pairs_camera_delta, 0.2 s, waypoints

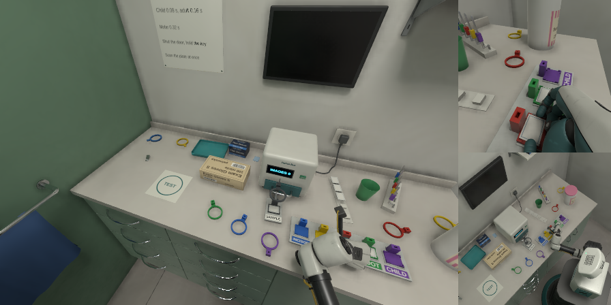R 405 319 638, 16 31 94, 95 20 -23, 22, tips 17 21 107, 17 72 108, 6 44 66, -10 42 59, -22 41 53. Base. Camera 669, 0 -77 -64

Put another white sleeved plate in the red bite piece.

position x=-1 y=+2 z=-1 rotation rx=-0.3 ry=+0.4 rz=-0.5 grip=-15 thumb thumb_x=+0 thumb_y=+3 thumb_z=-1 index index_x=+1 index_y=-3 index_z=-1 middle middle_x=+0 middle_y=+0 middle_z=+0 ring ring_x=+0 ring_y=+0 ring_z=+0 little little_x=+0 little_y=+0 little_z=+0 | base forward=+0 left=+0 turn_left=+0.0
